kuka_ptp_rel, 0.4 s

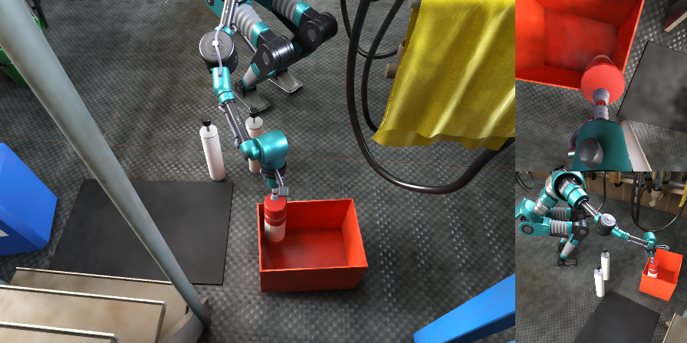R joints 95 52 -61 42 -108 52 1, 604 -470 289, 23 -14 -96, -22 -97 9, 0. Torso joints 9. Camera 988 -815 1155, -46 35 -82, 63 78 -3

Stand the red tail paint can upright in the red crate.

PTP_REL {A1 -3.87, A2 -10.72, A3 3.27, A4 -19.21, A5 3.60, A6 -11.85, A7 -12.14}
